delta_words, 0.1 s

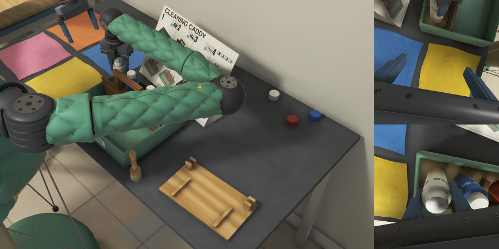R -259 995 1241, 0 100 0, 94 0 -35, 47. L -398 904 1343, 29 92 -28, -68 0 -73, 110. Base. Camera 1929, 0 72 69, 100 0 0

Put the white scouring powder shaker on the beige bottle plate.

R down 3 close 10 L right 0 B500500500
